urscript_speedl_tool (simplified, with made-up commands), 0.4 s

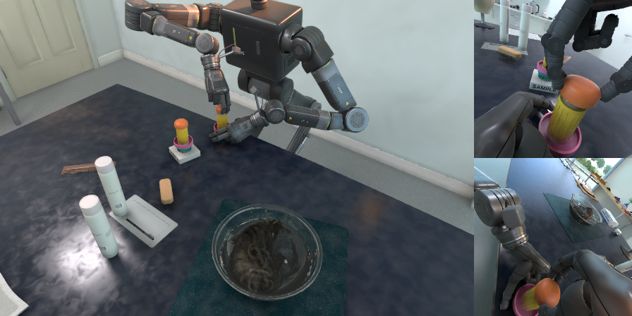R -51 638 1029, 0 100 1, 34 1 -94, 38, tips 15 20 124, 24 73 125, 7 72 125, -10 43 56, -22 42 51. L -53 745 1023, -62 61 49, 63 3 77, 87, tips 15 4 124, 24 -97 126, 6 -97 125, -10 -40 66, -21 -39 59. Base. Camera 765, 0 65 76, 100 -1 0

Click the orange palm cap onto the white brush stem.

right: speedl(in_tool([0.000, 0.000, 0.023, -0.01, 0.00, 0.00]), a=5)
right: rq_move(194)
right: set_thumb([0.000, 0.000, 0.000])
right: set_index([0.000, 0.000, 0.000])
right: set_middle([0.000, 0.000, 0.000])
right: set_ring([0.000, 0.000, 0.000])
right: set_little([0.000, 0.000, 0.000])
left: speedl(in_tool([0.000, 0.000, 0.001, 0.00, 0.00, 0.00]), a=5)
left: rq_move(26)
left: set_thumb([0.000, 0.000, 0.000])
left: set_index([0.000, 0.000, 0.000])
left: set_middle([0.000, 0.000, 0.000])
left: set_ring([0.000, 0.000, 0.000])
left: set_little([0.000, 0.000, 0.000])
set_base([0.000, 0.000, 0.000])
